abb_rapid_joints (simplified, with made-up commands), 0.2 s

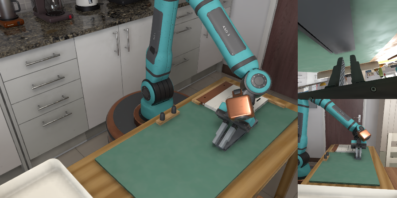R joints -38 3 124 -60 60 116, 615 223 785, 57 -51 -65, 67 74 0, 14. Camera 1279 53 1377, -83 -7 -55, -7 100 -1
MoveAbsJ [-38.2,3.4,124.3,-60.1,60.0,116.0], v10, fine, tool0;
g_MoveTo 13.6;

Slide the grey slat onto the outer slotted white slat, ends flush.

MoveAbsJ [-37.8,4.2,125.1,-61.4,59.0,117.7], v80, fine, tool0;
